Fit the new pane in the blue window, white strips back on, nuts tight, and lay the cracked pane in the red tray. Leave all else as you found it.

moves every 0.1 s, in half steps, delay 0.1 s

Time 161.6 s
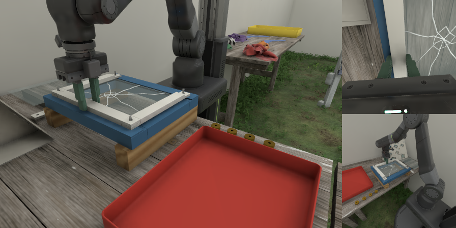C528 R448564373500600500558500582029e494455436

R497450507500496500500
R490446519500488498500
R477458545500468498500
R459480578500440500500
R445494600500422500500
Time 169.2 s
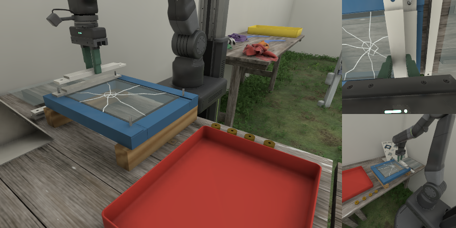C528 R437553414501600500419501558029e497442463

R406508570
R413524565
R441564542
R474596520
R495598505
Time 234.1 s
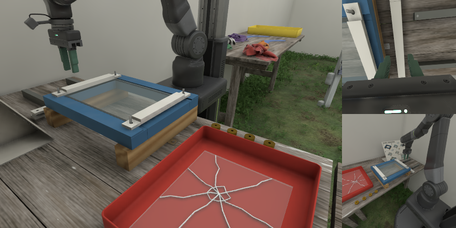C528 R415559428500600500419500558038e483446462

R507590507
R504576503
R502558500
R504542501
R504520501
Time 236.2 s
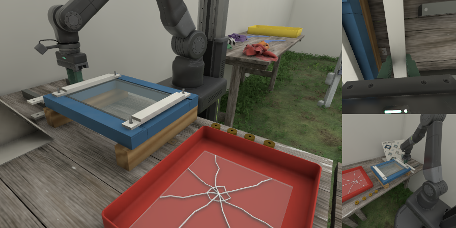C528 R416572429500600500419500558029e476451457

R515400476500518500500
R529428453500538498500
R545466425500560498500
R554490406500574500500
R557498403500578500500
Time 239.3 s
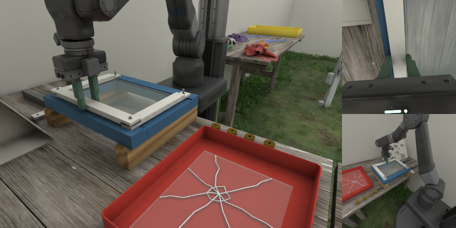C528 R448563373500600500558500582029e494455436

hold
hold
hold
R502498500500500500510
R502498500500500500509
hold
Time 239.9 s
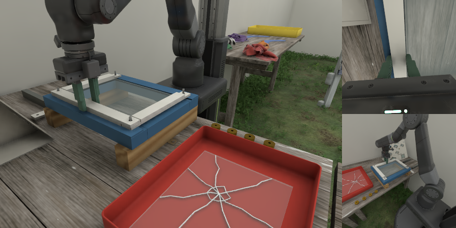C528 R448564373500600500558500582031e494455436

hold
R499482504
R499452504498498500500
R485438528498478500500
R461450568500446500500
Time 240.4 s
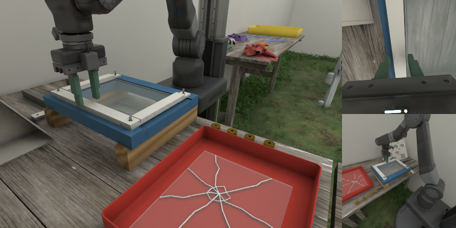C528 R447558373500600500556500583038e494454438

R439470598500420500500
R430488611500408500500
R430498615502404500500
R429500617502402500500
R429498617500402500500
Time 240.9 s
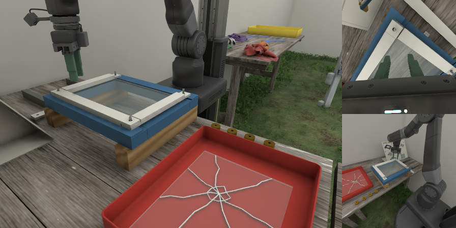C528 R430553400500600500482500598038e491447452

R430500615500404502500
R441500599502418502500
R455500575502438502500
R473498546502460500500
R488498520
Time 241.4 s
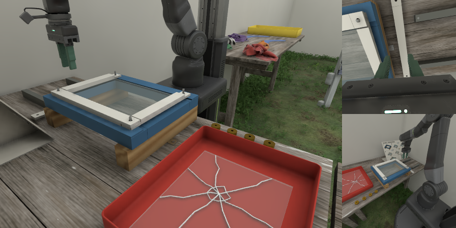C528 R415553425500600499421501561038e485446462

hold
R502500500
hold
R506514503500500502500
R509540508
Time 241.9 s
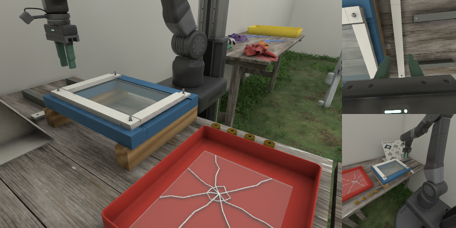C528 R414553426500600500419500558038e484446463

R510570510
R508594510
R508600510
R505592505
R502574502
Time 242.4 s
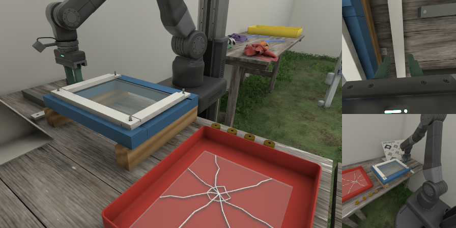C528 R416575429500600500419500558038e477450457

R502556500
R502534500
R502514500
hold
hold
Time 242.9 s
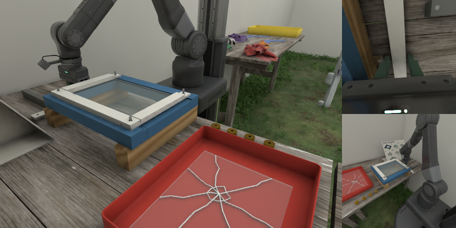C528 R416586428500600500419500558038e470456452

hold
hold
hold
R502496500
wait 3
R502498502500500500462
hold
hold
R502500500
hold
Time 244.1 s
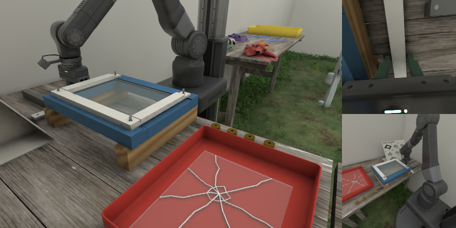C528 R416586429500600500419500558038e470456452

hold
R502482500
R502454500
R502420500
R502396500
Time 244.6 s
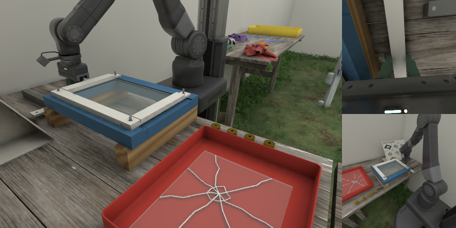C528 R416581428500600500419500558029e473454454

R506388501500504500500
R514388499500510500500
R542412494500528500500
R580452485500556500500
R610484480500574498500
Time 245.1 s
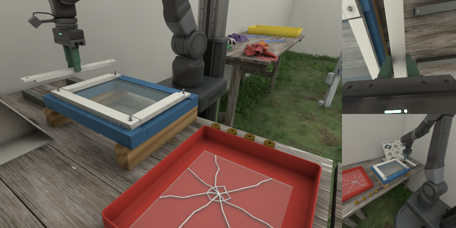C528 R419554428499600500425500566029e488444465

R616496479500580498500
R615500481500582498500
R616500479498582500500
R616500479498582500500
R615500481498582498500
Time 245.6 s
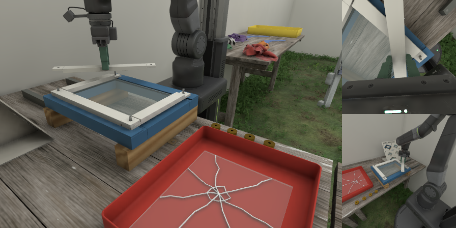C528 R449552422499600500489500599029e505438472

R612502480498580498500
R608506479500576498500
R584516485500558498500
R544532492498532500500
R513532496
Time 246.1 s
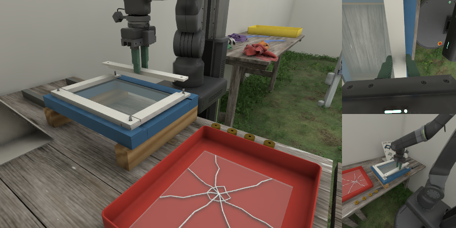C528 R477554417500600501554500584029e514437478

hold
hold
R502500502500500500500
hold
hold
